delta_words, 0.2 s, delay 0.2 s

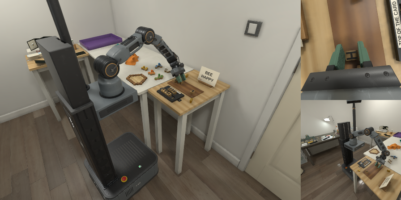R 209 663 1139, 38 74 -55, -83 1 -56, 32. Base. Camera 702, -3 59 80, 100 5 0

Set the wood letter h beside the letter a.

R up 7 near 1 close 32 B500500500
